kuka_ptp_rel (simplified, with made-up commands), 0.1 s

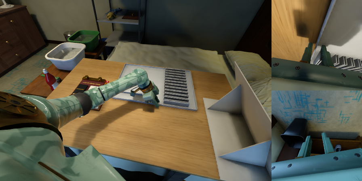R joints -21 18 -13 47 129 27 -73, 23 -442 456, 10 -41 -91, 79 59 -18, 30. L joints 38 33 -30 80 88 -85 -21, 554 235 799, 24 -45 -86, 88 48 0, 24. Torso joints 323. Base. Head 39 46. Camera 134 51 1360, 54 44 -72, 63 -78 0

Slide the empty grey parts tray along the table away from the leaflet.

L: PTP_REL {A1 0.09, A2 0.82, A3 0.05, A4 1.35, A5 0.78, A6 -0.81, A7 1.14}
